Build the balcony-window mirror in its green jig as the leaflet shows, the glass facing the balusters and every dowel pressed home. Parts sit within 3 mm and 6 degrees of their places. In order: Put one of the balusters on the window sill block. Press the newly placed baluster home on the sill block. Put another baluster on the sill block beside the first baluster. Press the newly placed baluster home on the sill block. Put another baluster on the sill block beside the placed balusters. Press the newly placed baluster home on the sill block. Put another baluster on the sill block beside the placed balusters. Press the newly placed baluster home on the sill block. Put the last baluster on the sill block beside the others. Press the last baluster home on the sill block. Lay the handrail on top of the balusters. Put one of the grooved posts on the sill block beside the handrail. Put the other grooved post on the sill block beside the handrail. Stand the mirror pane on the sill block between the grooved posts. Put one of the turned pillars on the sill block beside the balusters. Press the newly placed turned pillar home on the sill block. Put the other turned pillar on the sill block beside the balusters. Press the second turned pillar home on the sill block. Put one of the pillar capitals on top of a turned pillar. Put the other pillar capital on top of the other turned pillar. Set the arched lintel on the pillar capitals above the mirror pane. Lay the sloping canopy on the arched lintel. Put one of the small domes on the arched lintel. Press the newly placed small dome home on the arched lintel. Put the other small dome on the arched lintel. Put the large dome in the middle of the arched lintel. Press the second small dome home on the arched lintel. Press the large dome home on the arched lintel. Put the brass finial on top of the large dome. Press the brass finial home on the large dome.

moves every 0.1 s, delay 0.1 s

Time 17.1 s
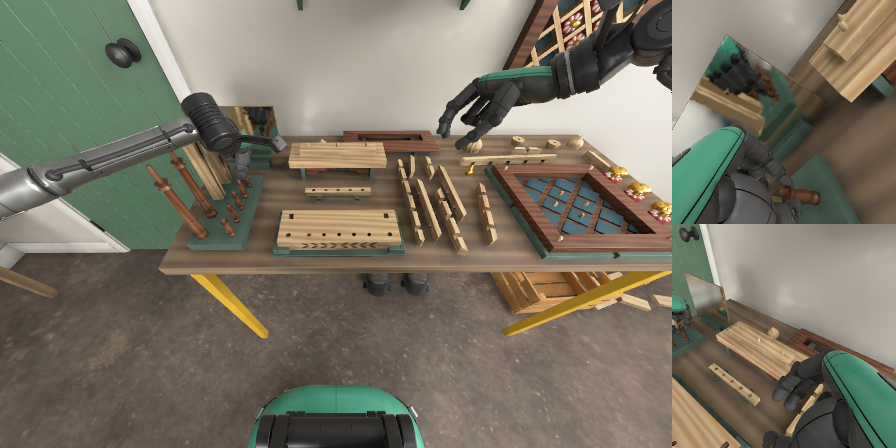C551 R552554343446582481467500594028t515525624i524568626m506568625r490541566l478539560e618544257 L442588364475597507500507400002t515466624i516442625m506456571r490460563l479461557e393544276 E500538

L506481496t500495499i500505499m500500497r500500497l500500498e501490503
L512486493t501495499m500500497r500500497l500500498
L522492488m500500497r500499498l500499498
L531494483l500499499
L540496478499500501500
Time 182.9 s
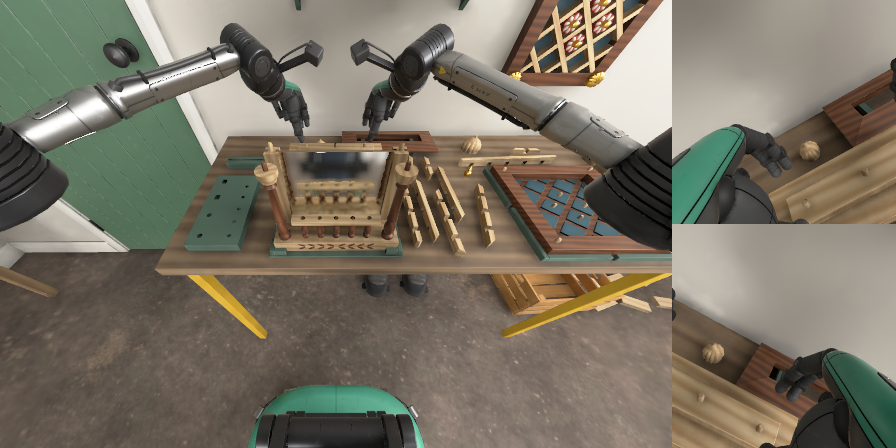C551 R522574385479598504501496600050t515514625i524579626m506579626r490540566l479539559e582538290 L479572385520598503498504400050t515486625i523421625m507421625r490460566l478461559e416532292 E500538

R500517500 L498517500
R500522499 L498522500
R500522499 L499522500
R500519499 L500519499
R500515500t500503500i500497500m500497500 L500514499t500497500i500503500m500503500
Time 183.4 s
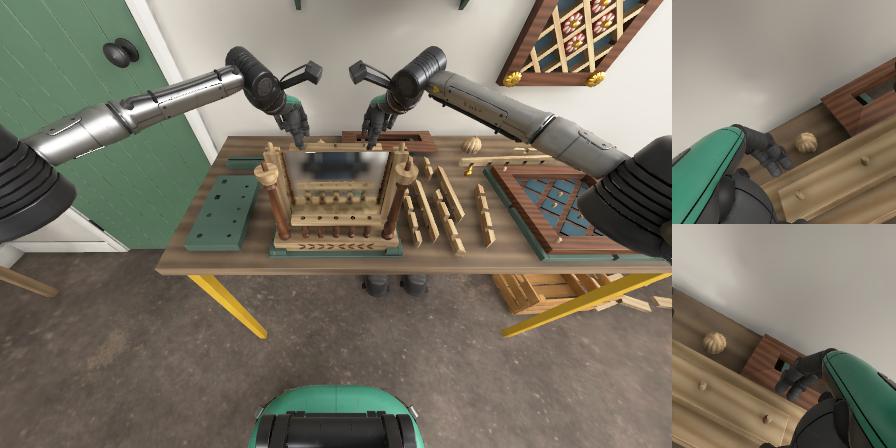C551 R522582385480598504501496600050t515514625i524579626m506579626r490540566l479539559e582541290 L478581385521598503499504400050t515486625i523421625m507421625r490460566l478461559e415536291 E500538

R500509500t500509500i500491500m500491500 L500508499t500491500i500508500m500509500
Rt500504500i500498500m500498500 L500503500500500499500t500496500i500501500m500502500
R500500499t501516497i499492499m500492498r500500498l500501499 Lt501484497i500507499m499507498r500500499l500500499
Rt502530491i498486496m499486495r500500497l501500497 Lt502470491i499515497m499514495r500500497l501500497
R500500500t504538486i498480495m499481493r500500497l501501497 Lt504462485i498520495m499519493
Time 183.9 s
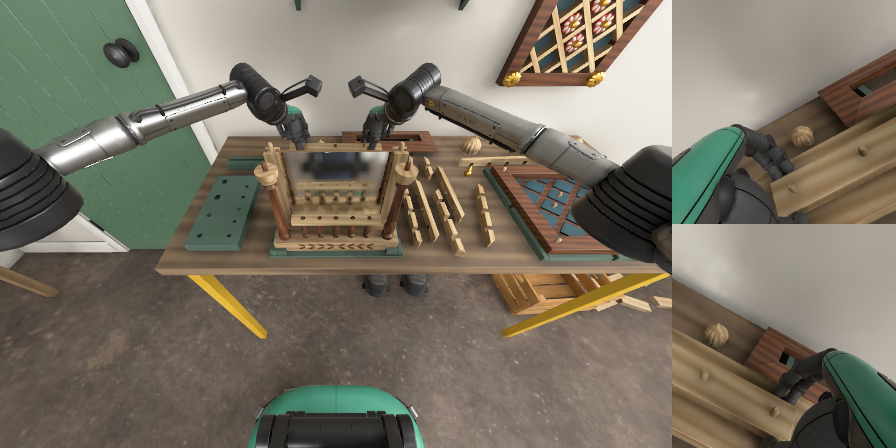C551 R522586385480598504501496600037t515521624i524573626m506573625r490540566l478539559e582543290 L478585386522597504499504400037t515479624i523426625m506427625r490460565l478461559e415538291 E500538

Ri498482495r500500497 L500500500t503472490i499515496m500514495r500500497l501499497
Rt504536486i498480495m500481493r500500497l501501498 Lt502475492i499513497m500513496r500500497l501499497
Rr500500497l500500498
R500497500r500500497l500500498 L500498500r500500497l500500498e500495500
R500487500t503534487i499482495m499483494r500501497l500500498 L500488500
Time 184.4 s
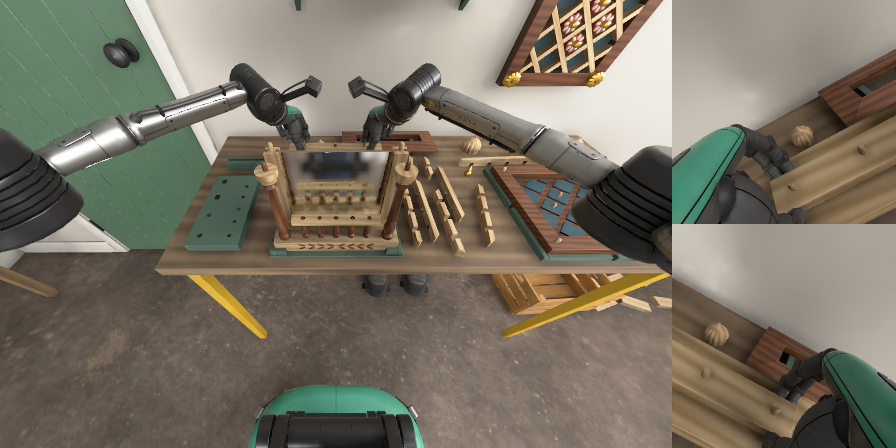C551 R522586385480598504501496600032t515524624i523571625m507571625r490540560l479540554e582543290 L478585386522597504500504400032t515476624i524428625m506428625r490460560l479460554e415538291 E500538

R500474499t503531489i499484495m499485494l500501498 L500475499r500499497l500500498
R500462495t502528491i499486496m499486495r500501498l500501498 L500461496t502472490i498515496m499514495l500499498
R500456490500500499500t502525492i498487497m499488496r500501498 L500454491t503469489i498517496m499516495
R500454485t502524493i498488497l500501499 L500453485t503466487i498518495m499518494r499499499l500499499
R500457480500500500500t502523493r500501499l500501499 L500457480t504466487l500499499e489480495
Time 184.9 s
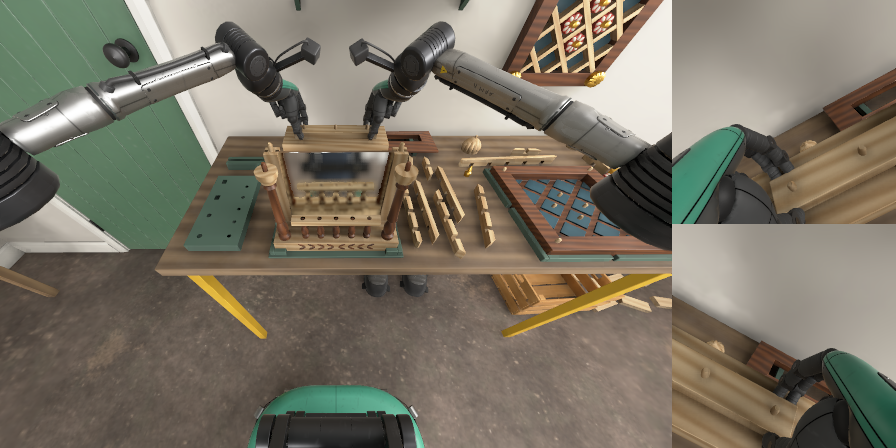C551 R522568382480598504501496600032t516524624i524571625m506571625r490542557l478541551e584535289 L478567382522597504499504400032t515476624i523429625m506429625r490459557l478459551e413530290 E500538

R501460475i499488497r499501499 L500460476t504467488m500517494r500499499e488480493
R500461473t502524493r499501499 L500460474499500501500t503469488i498516495m500516494r500498499
R500459473t502526492i499487497 L500459473t503470490i498515496m499515495
R501462472 L500461472t503471490m499514495
R500462472 L500461472i499514496
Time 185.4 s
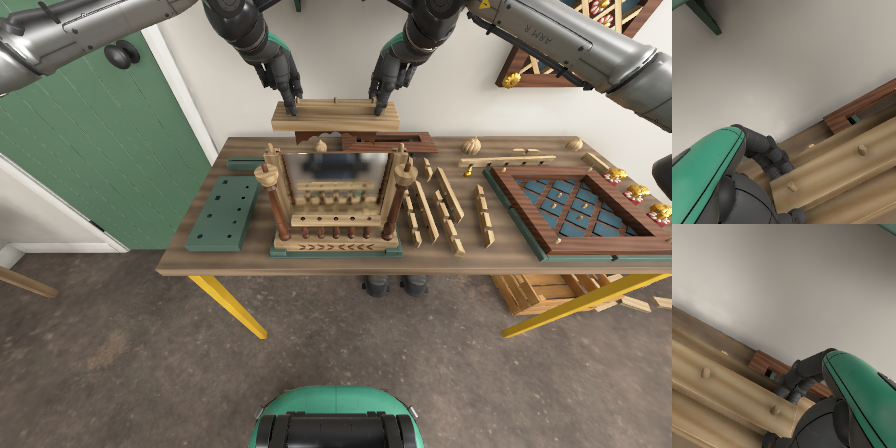C551 R522548369480598504501496600032t516524624i524571625m506571625r490543556l478542551e591528286 L478547369521598504500504400032t515476624i523429625m506429625r490457556l478458551e406522286 E500538

R501462472499500500500 L500462472t503472491i499514497
R500465468 L500465469m500513495e490485490
R500468465 L500468465t503473491e491484490
R500475461 L500474461t503474492i499513497m499513496e488488488
R500478458 L500478458e487490487
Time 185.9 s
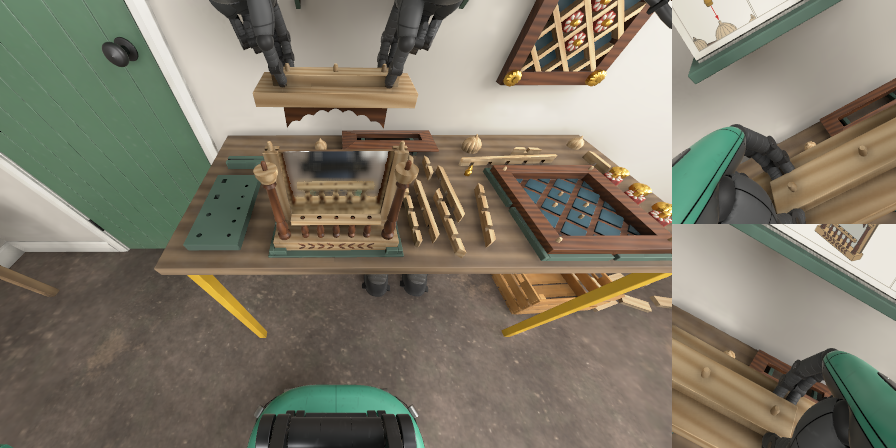C551 R522531351480598504502496600032t515524624i524571625m506571625r490543556l478542551e596521282 L478529352521598504500504400032t515476624i524429625m506429625r490457556l478458551e401514280 E500538

R500488455 L500487455t503475492m499512496e486494486
R500493454 L500492455i498512497
R500502458 L500502458t503476493
R500508465 L500507465t503475493
R500512477 L500511477
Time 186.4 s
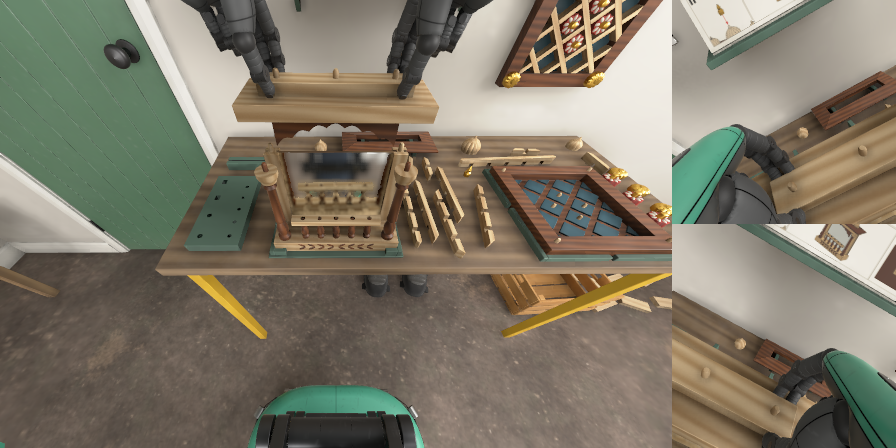C551 R522530330480598504502496600032t515524624i524571625m506571625r490543556l478542551e603521276 L478528330521598504499504400032t515476624i523429625m506429625r490457556l478458551e393514274 E500538

R500512488 L500512488t503474492i499513497
R501507496 L500508496
hold
R500500499
R500499499
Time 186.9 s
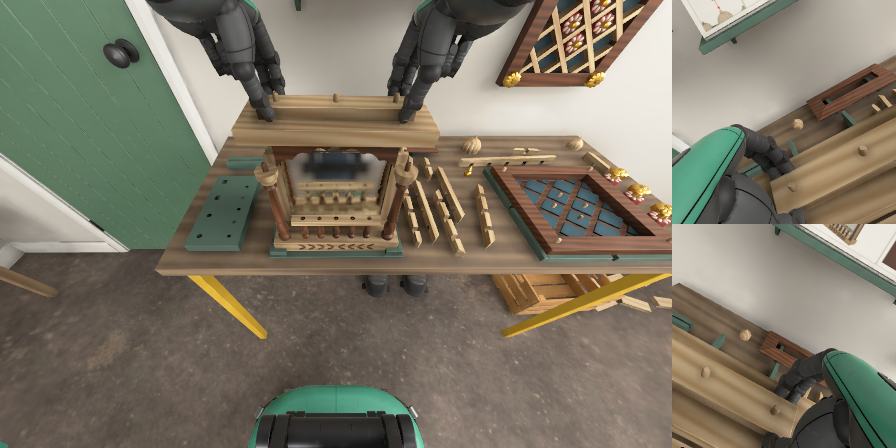C551 R522533327480598503501497600032t516524624i524571625m506571625r490543556l478542551e605522274 L478532327521598503499504400032t515476624i524429625m506429625r490457556l478458551e392515273 E500538

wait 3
L500499499
R500500498500499500500 L500500497500499499500
R500500498500498499500 L500502495500498499500
R500502498 L500503496
R500503499 L500504499
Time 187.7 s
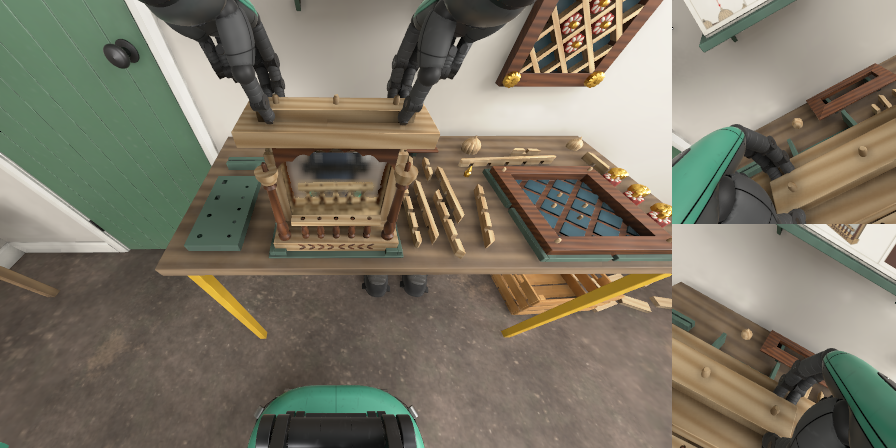C551 R522534327480598503500497600032t515524624i524571625m506571625r490543556l478542551e605522274 L478532326522598503500503400032t515476624i524429625m506429625r490457556l478458551e391515273 E500538

R500505499 L500505500
R500505499 L500505499
R500505499 L500505499
R500504499 L500504499
R500504499 L500504500
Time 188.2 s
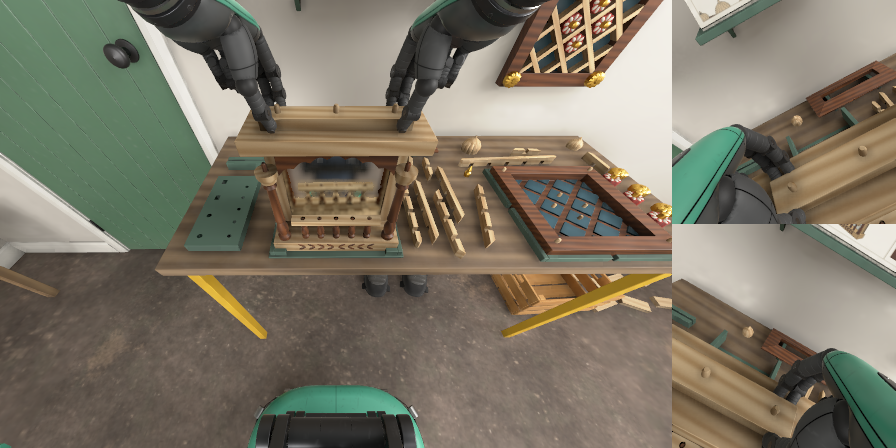C551 R522536326481598503500497600032t516524624i524571625m506571625r490543556l478542551e606524274 L478535326522598504501503400032t515476624i524429625m506429625r490457556l478458551e391517272 E500538

R500505500 L500505500
R500505500 L500505499
R500505499 L500504499
R500504499 L500504499
R500504499 L500505499
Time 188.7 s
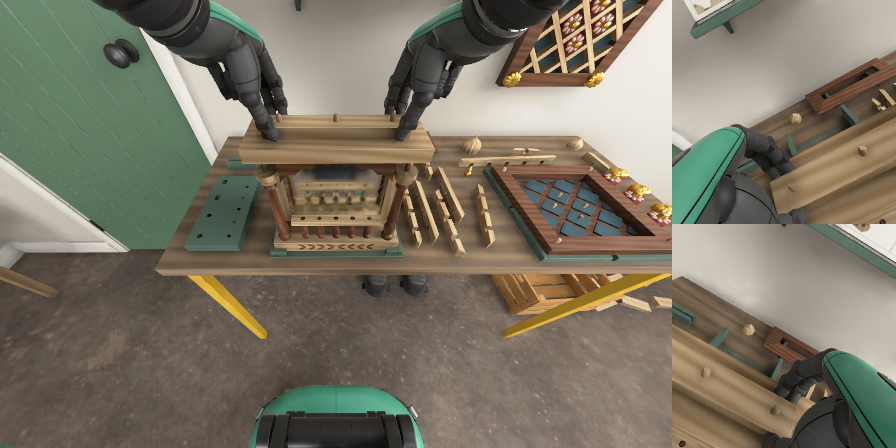C551 R522540326481598503500497600032t516524624i524571625m506571625r490543556l478542551e606525273 L478538326522598504501503400032t515476624i524429625m506429625r490457556l478458551e390518272 E500538

R500504499 L500505500e498499498
R500505499 L500504500
R500505500 L500504499
R500504500 L500504499
R500504499 L500504499
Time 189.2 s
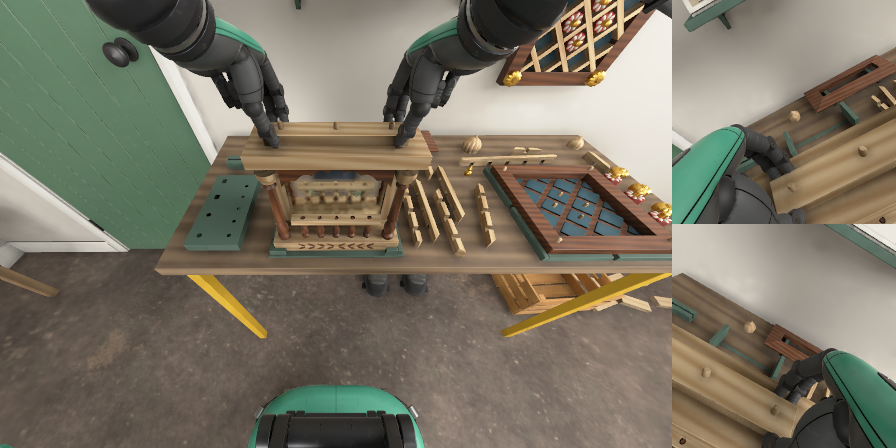C551 R522542326481598503500497600032t515524624i524571625m506571625r490543556l478542551e607526273 L478541326522598503501503400032t515476624i524429625m506429625r490457556l478458551e389518271 E500538

R500505499e503499497 L500504499
R500505499 L500505500
R500504499 L500505500
hold
hold
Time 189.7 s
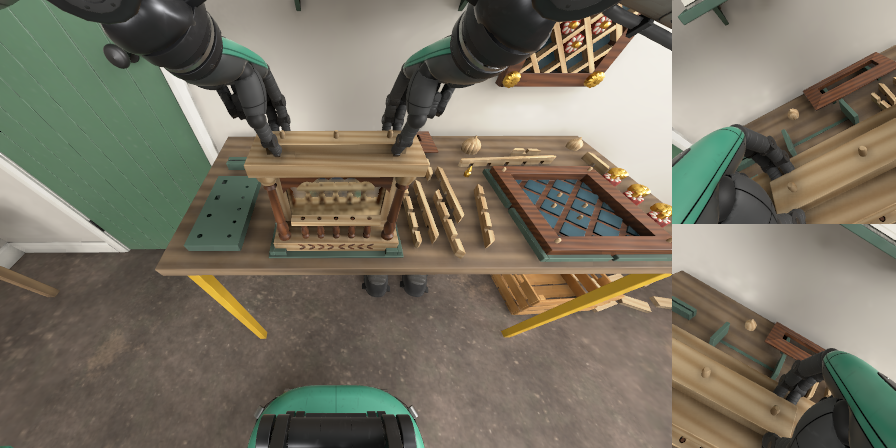C551 R522545326481598503500497600032t516524624i524571625m506571625r490543556l478542551e608527272 L478544326522598503501503400032t515476624i524429625m506429625r490457556l478458551e389519272 E500538

hold
Rt501520495i499490498m500490497 Lt503480495i499510498m500510497
R500499500t500507498i500497499m500497499 Lt501493499i500503499m500503499
Rt500499500i500501500m500501500 Lt500501500i500499500m500499500
Rt500499500i500501500 L500499499t500501500
Rt500499500i500502500m500502500 Lt500501500i500498500m500498500
Rt500499500i500502500m500502500 Lt500502500i500498500m500498500
Rt500494500i500505500m500505500r500499501l500499501 Lt500506500i500494500m500494500r500501501l500501501
Rt500492500i500506500m500506500r501497503 L500499500t500507500i500494500m500493500r500500503
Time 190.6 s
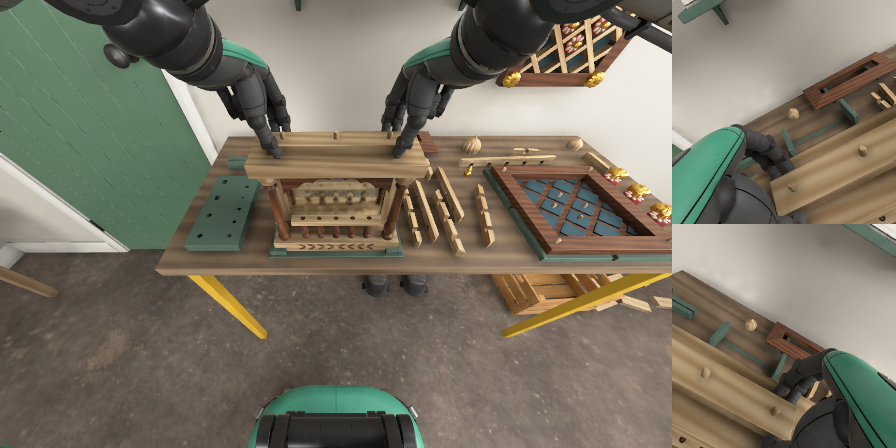C551 R522545326481598503500497600039t515520624i524574625m506574625r490543556l478542551e608527272 L478544326522598504501503400039t515480624i524426625m506426625r490457556l478458551e389519271 E500538

Rt500494500r500498506l501498505 Li500496500m500496500r500501505l500501504
Rt500498500i500502500r500499505l501499503 Lr500503505
R500497499l501499506 L500497500r500502505l501501506
R500490499r500500502 L500490500r500501504
R500483500r500500502l500499504 L500483499l501501504
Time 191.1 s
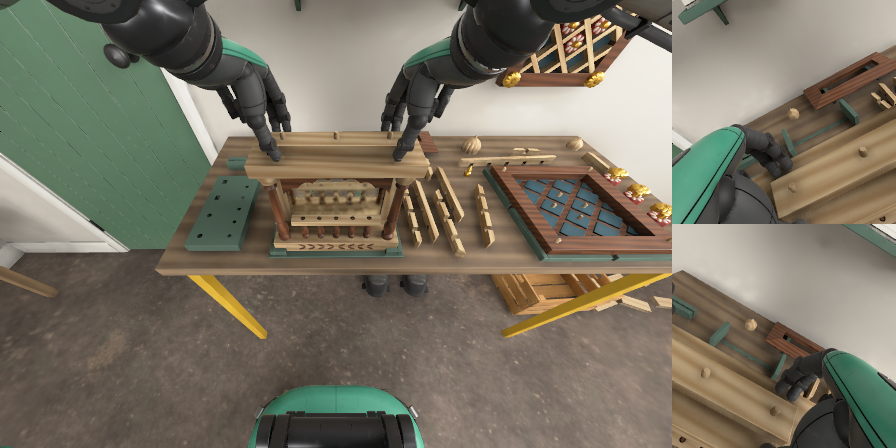C551 R522545326481598503500497600050t515514624i524579625m506579625r490540562l479540557e607526273 L478543326522598504501503400050t515486624i524421625m506420625r490460563l478460557e389519272 E500538

R500480500r500500502 L500480499r500500502
R500481500r500500502 L500481500
R500485499r500500502 L500485500r500500501
R500490499 L500490500
R500495500 L500495500
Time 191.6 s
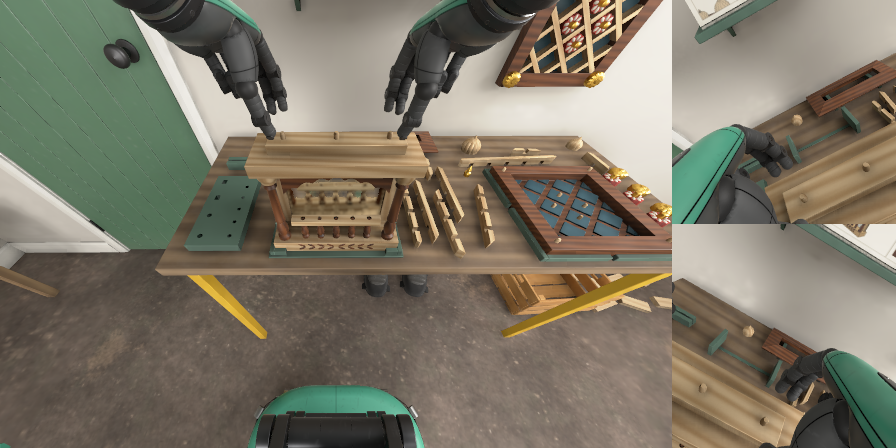C551 R522536326481598503500497600050t515514624i524579625m506580625r490540565l478539560e606523274 L478535326522598504501503400050t515486624i524421625m506420625r490460566l479461559e391516272 E500538

hold
hold
hold
B501500500
B506497500
B515493499
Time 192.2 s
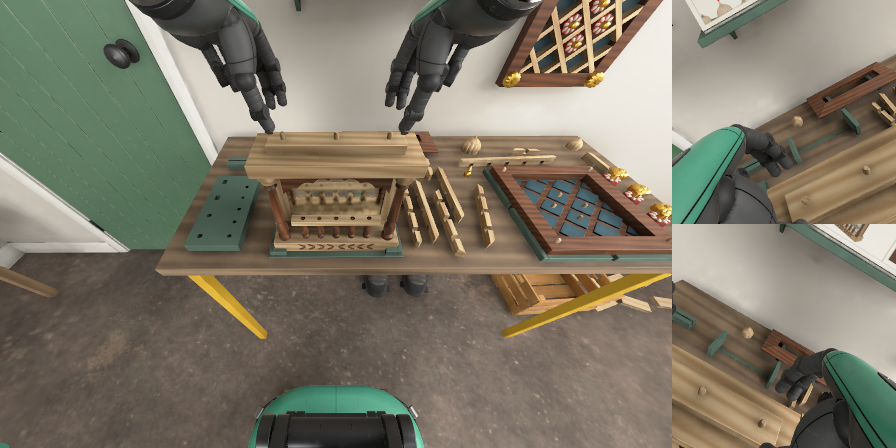C551 R522535326481598503500497600050t515514624i524579625m506580625r490540566l478539560e606523274 L478534326522598504501503400050t515486624i524421625m506420625r490460566l479461559e391516273 E500538

B523490499
B529487499
B532486499
B532486498
B529487498
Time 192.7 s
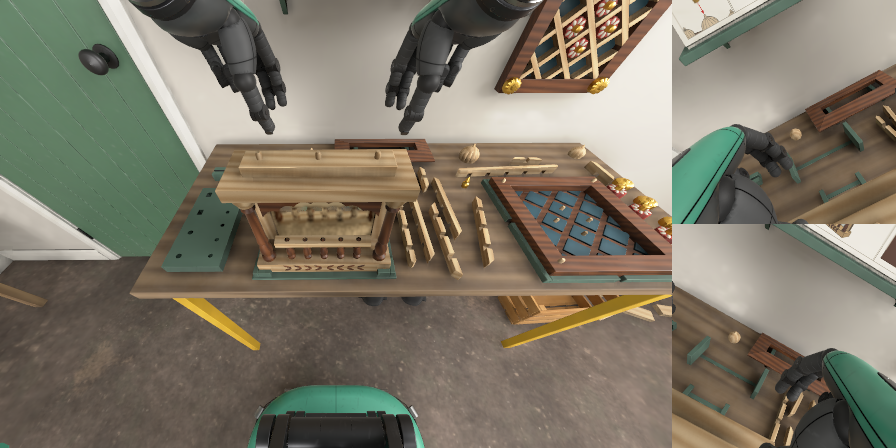C551 R522535326480598503500497600050t515514624i524579625m506580625r490540566l478539560e605523272 L478534326522598503501503400050t515486624i524421625m506420625r490460566l479461559e390516270 E500538

B525488499
R500499498 B518492499
B510496499
hold
L498498496
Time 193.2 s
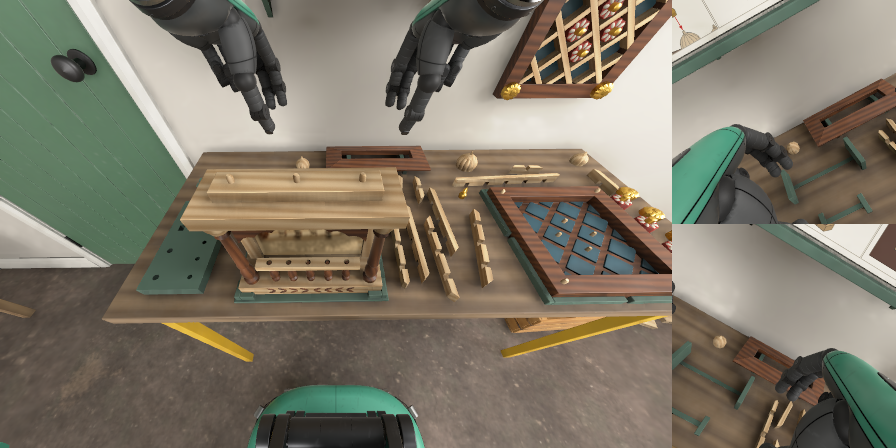C552 R522535326480598502500497600050t515514624i524579625m506580625r490540566l478539560e605523273 L478534326522598503501503400050t515486624i524421625m506420625r490460566l479461559e390516272 E500538

hold
hold
hold
hold
hold
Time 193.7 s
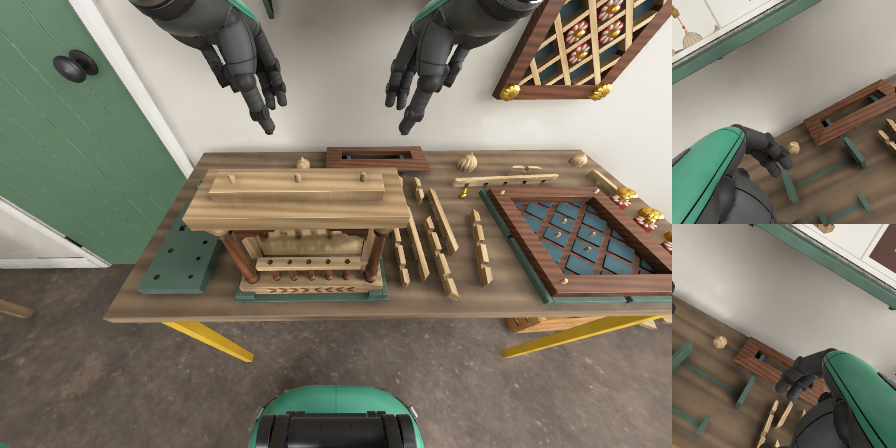C551 R522535326481598503500497600050t515514624i524579625m506580625r490540566l478539560e605523274 L478534326522598503501503400050t515486624i524421625m506420625r490460566l479461559e391516272 E500538

hold
R500498499 L500498499
Re499503503 Le501504502
Re498508506 Le502508505
Re497512509 Le502512508
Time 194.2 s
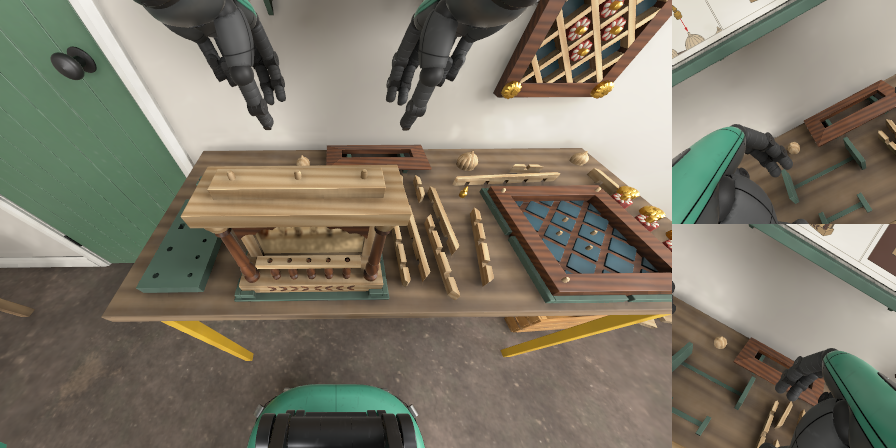C552 R522533325481598503500497600050t515514624i524579625m506580625r490540566l478539560e605520274 L478531325522598504501503400050t515486624i524421625m506420625r490460566l479461559e391514272 E500538

Re496511509 Le503512508
Re495513510 Le504514509
R500498499e495512510 Le504512509
Re496512509 L501500500e504512508
R500501500e496510508 Le503511507
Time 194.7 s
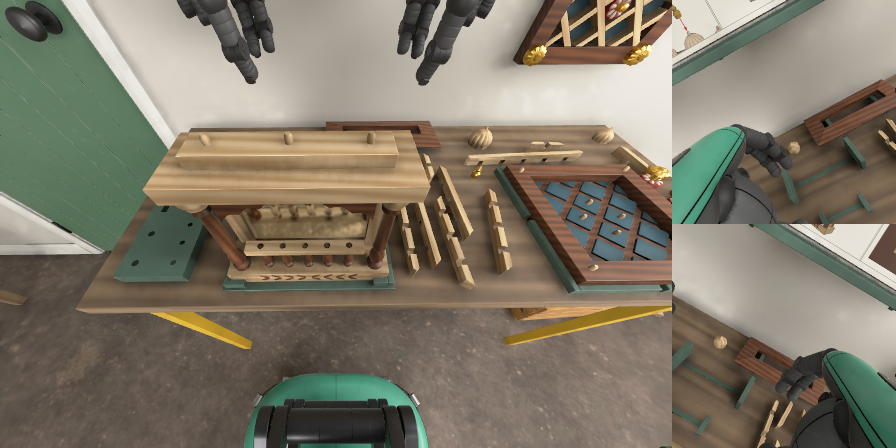C555 R522522320481598503500497600050t515514624i524579625m506580625r490540566l478539560e604516273 L478520320522598504501503400050t515486624i524421625m506420625r490460566l479461559e392509271 E500538

Re497505505 L500500501
hold
hold
hold
L500501500
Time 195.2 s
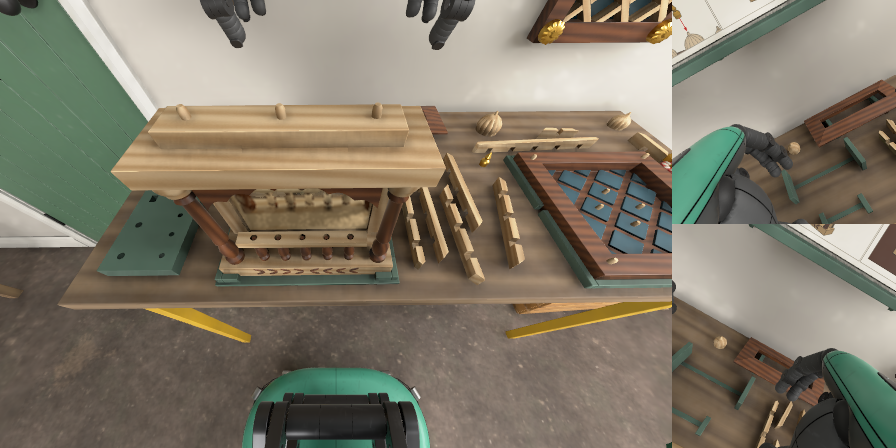C556 R521517318481598503500497600050t515514624i524579625m506580625r490540566l478539560e602514273 L478515318522598504501504400050t515486624i524421625m506420625r490460566l479461559e393508270 E500538

hold
R502502503t500497500i500503500m500503500 L500502502t500503500i500496500m500497500
R507507509t500491500i500509500m500509500 L501508509t500509500i500491500m500491500
R514514518500501501500t500491500i500509500m500509500 L503516520500499500500t500509500i500491500m500491500
R521522528 L505525532
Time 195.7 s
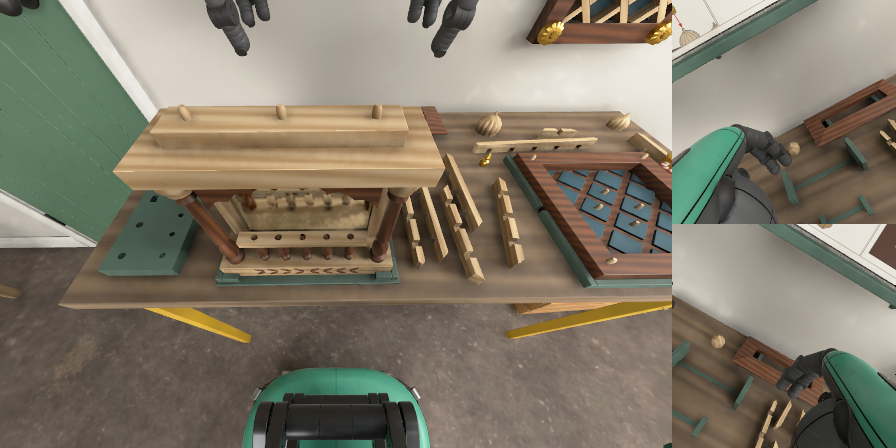C556 R524519320481598503500497600062t515509624i524585626m506585625r490540566l478539560e603515273 L478518320522598504501503400062t515491625i524415626m506414625r490460566l479461559e394508271 E500538

R526527535499502501500t500497500 L506531539499498499500
R528529538 L506534542
R528530538500502501500 L505534542500498499500e509514512
R528530537 L505534542e511512512
R529529538500502501500 L505534543500498499500e513513513
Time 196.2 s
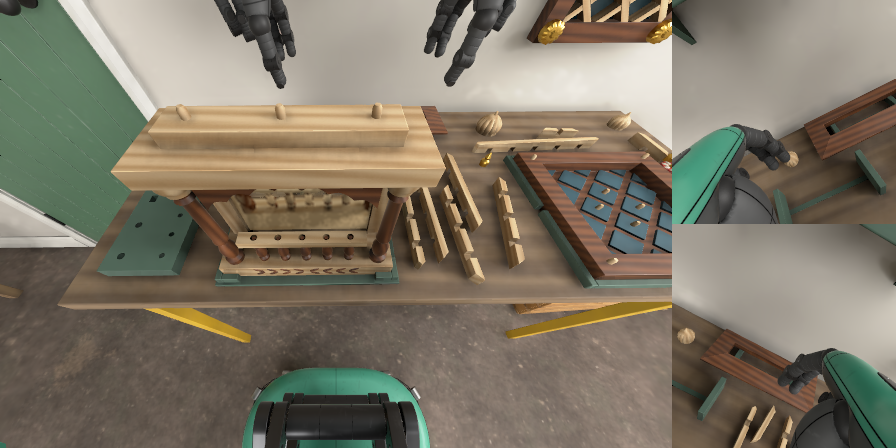C556 R537534339479598502503499600070t515504624i524589625m506589625r490540566l478539560e609524268 L481534341523597502504501400069t515495624i524411625m506411625r490460566l479461559e398515277 E500538

R529529538500502501500 L506534543500498499500e516513514
R529530538500502502500 L506534543501498499500e517514514
R528529538 L506534543501498499500e518513513
R528530538500502501500 L505534542500498499500
R528529538 L505533542500498499500
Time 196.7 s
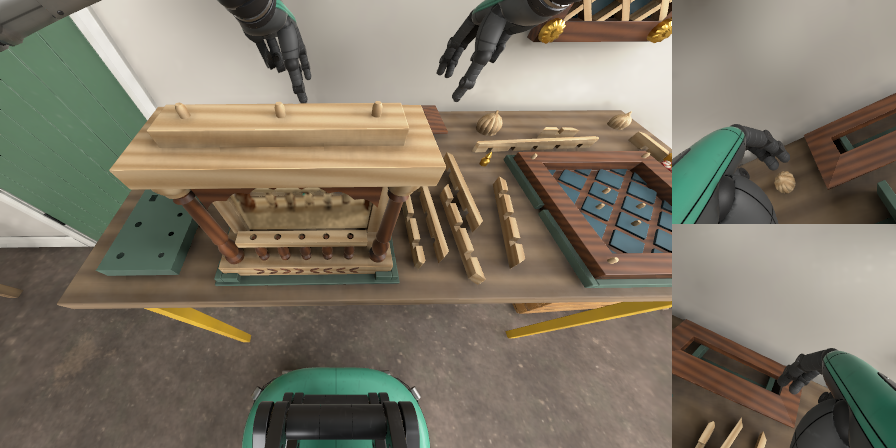C556 R553549358477597501505500600070t515504624i524589625m506589625r490540566l478539560e610530267 L484552363524597502507500400069t515495624i524411625m506411625r490460566l479461559e407521284 E500538

R528529538501502501500 L505532541501498499500
R528528538501502501500 L505528536501498499500
R527528536500502501500 L504522529
R523524532500502501500 L503516521501499499500
R518520526 L501510514
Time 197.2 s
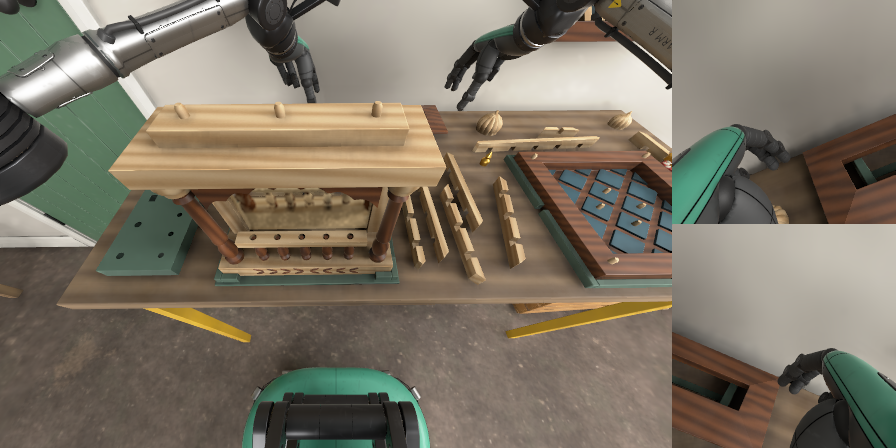C556 R568564378475597501508501600070t515504624i524589625m506589625r490540566l478539560e604535273 L487566382525597501509499400069t515495624i524411625m506411625r490460566l479461559e421528291 E500538

R513514519 L501504507
R508508513501501500500 L500500502501499500500
R503503506
hold
hold
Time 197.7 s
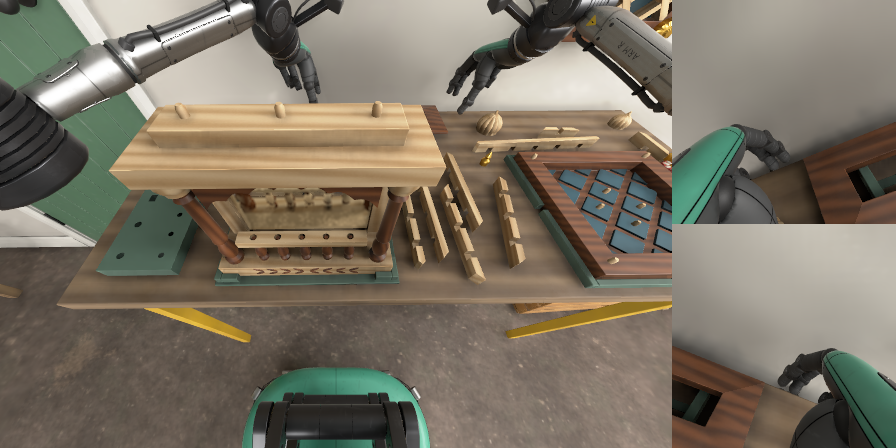C556 R573570385474597502509501600070t515504624i524589625m506589625r490540566l478539560e599537278 L487568385526597503510500401069t515495624i524411625m506411625r490460566l479461559e424530292 E500538

R500499500
hold
R500505499 L500505499
R500514498 L501514499
R500521498 L501523499e499507499
R500524499 L501526499e499507499
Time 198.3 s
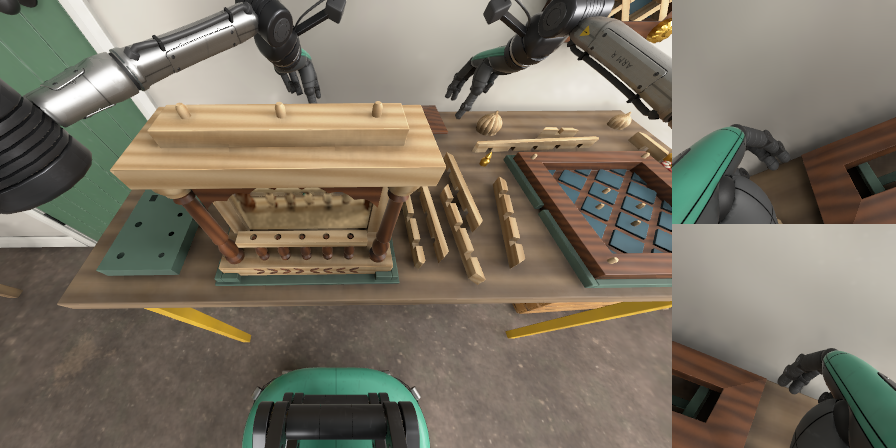C556 R573574385475597502509501600070t515504624i524589625m506589625r490540566l478539560e599538277 L488572385526597503510500400069t515495624i524411625m506411625r490460566l479461559e424531292 E500538

R500522499 L500522499
R500519499 L499519499
R498511500 L502512499
R494505500 L505505500
R493500499 L507500500
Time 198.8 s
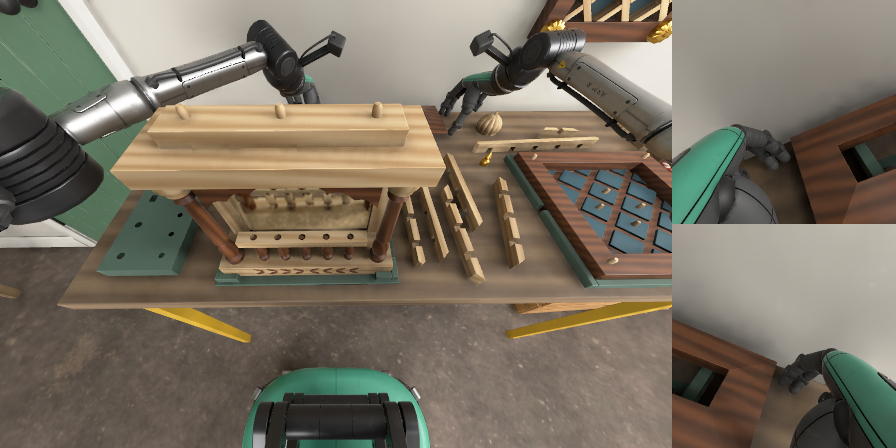C556 R572584385475597502509501600070t515504624i524589625m506589625r490540566l478539560e599542276 L489582384526597503510500401069t515495624i524411625m506411625r490460566l479461559e425535292 E500538

R494499499 L506499499
R495499500 L505499499
R494499500 L505500500
L505500500
hold
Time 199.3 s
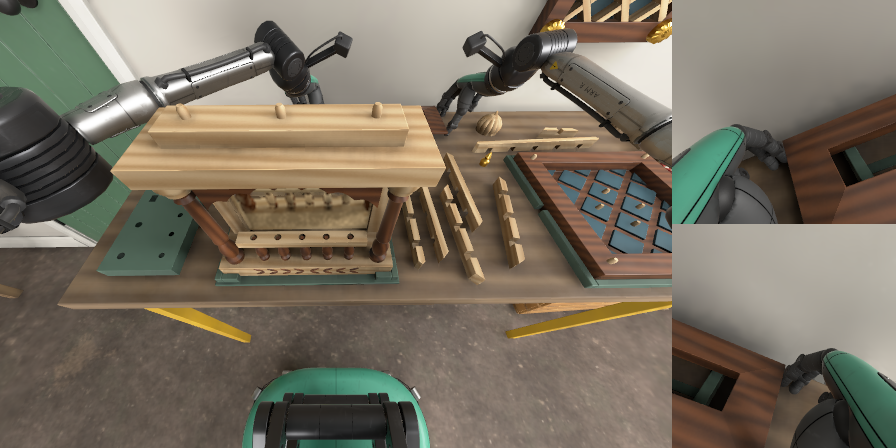C556 R570584385475597502510501600070t513504624i523589625m506589625r490540566l478539560e599542277 L491582385526597503510500401069t513495624i523411625m506411625r490460566l479461559e426535292 E500538

R497500500 Lt503501500
Ri501501500
Rt503500500 Lt504501500i502499500
R497492498i502501500 L502492498
R496481496t504500500 L502481496t504501500
R494470490501500501500 L499470490500501499500t505501500i502500500
R490464481i502500500 L495464482
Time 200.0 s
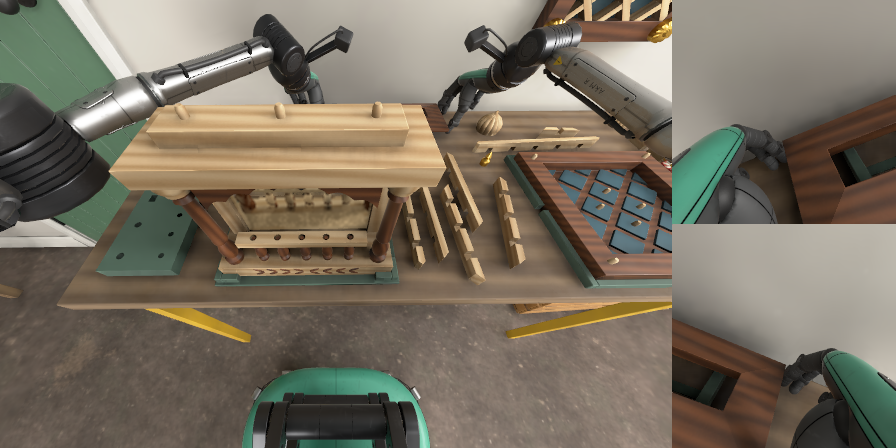C556 R570581384475597502510501600069t513505624i523590625m506589625r490540566l478539560e600541276 L490579384525597503511500401069t513495624i523411625m506411625r490460566l479461559e426534292 E500538

R485464473t505499501 L491464473i502500500e474483492
R482469468i502500500 L488469467
R480474465 L486474464499501500500t505501500i502499500
R480476464t505499500 L486475464
R479476463i502500500 L486475464
